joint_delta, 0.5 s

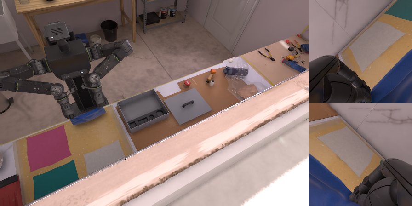R joints 130 36 -118 117 79 -62 80, 509 -91 177, 1 3 -100, 100 7 1, 0, tips 12 41 102, 18 38 104, 3 42 107, -11 38 103, -23 40 92. L joints 130 34 -118 117 79 -63 84, 505 82 176, 1 -3 -100, -100 3 -1, 0, tips 15 -37 105, 19 -47 107, 3 -36 104, -10 -38 102, -23 -39 92. Torso joints 647. Base. Camera 1249 38 1248, -47 31 -83, 45 89 7

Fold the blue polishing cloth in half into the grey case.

R438475484435453539489500t507531477i497480488m502485491r500501500l500500500 L437478482435451539487501t505457472i496529485m502510494l500500500 B500500500
